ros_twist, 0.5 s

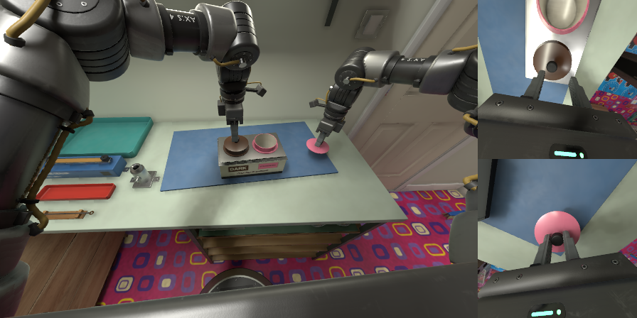R 582 -384 97, 0 1 -100, 70 -71 0, 23. L 553 -32 195, 0 0 -100, -100 0 0, 48. Camera 129 -9 540, 66 -6 -75, -9 -100 0

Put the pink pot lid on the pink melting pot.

right_twist: {linear: {x: -0.011, y: 0.204, z: 0.117}, angular: {x: 0.00, y: 0.00, z: 0.00}}
right_gripper: {position: 0.000}
left_twist: {linear: {x: -0.149, y: 0.100, z: 0.033}, angular: {x: 0.00, y: 0.00, z: 0.00}}
left_gripper: {position: 0.048}
